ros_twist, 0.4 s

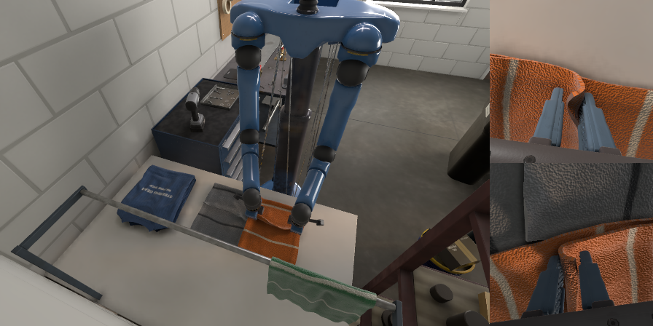R 475 -38 856, -23 0 -97, -97 0 23, 22. L 473 171 852, -23 0 -97, 97 0 -23, 21. Base. Camera 1060 155 1902, -63 -26 -74, -36 93 -2

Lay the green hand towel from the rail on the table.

right_twist: {linear: {x: 0.056, y: 0.001, z: 0.007}, angular: {x: 0.01, y: -0.23, z: 0.00}}
right_gripper: {position: 0.022}
left_twist: {linear: {x: 0.058, y: 0.002, z: 0.008}, angular: {x: -0.01, y: -0.23, z: 0.00}}
left_gripper: {position: 0.022}
cmd_vel: {linear: {x: 0.000, y: 0.000}, angular: {z: 0.000}}
